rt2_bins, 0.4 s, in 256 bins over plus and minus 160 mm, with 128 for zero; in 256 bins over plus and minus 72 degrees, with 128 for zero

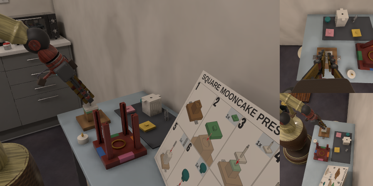R 431 54 106, 47 13 -87, 28 -96 0, 7. Camera 422 -817 486, 22 89 -41, 96 -27 -7

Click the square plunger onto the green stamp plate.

0 130 128 142 128 128 128 255
